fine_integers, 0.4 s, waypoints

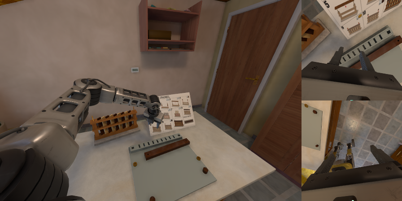R 320 -220 411, 0 0 -100, 0 -100 0, 110. L 538 379 162, 28 20 -94, 22 -97 -14, 51. Base. Head 39 25. Camera 112 58 583, 70 57 -42, 63 -78 0
32021,-21998,41134,-31399,0,-4,11000,53836,37885,16204,-29220,-2942,-4451,5054,0,0,0,6807,4349

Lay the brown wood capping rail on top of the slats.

32013,-21989,41127,-31400,-2,-2,11000,54532,30979,12928,-30548,3440,-3511,5054,0,0,-2,6805,4350
